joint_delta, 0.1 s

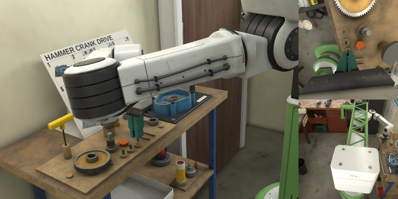R joints 19 86 99 118 -82 -83 35, 404 -356 915, 0 -1 -100, 11 -99 1, 7. Torso joints 411. Base. Camera 983 283 1376, -65 -65 -38, -68 73 -7

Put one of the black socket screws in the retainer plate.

R553519475495470487456493 B500500500
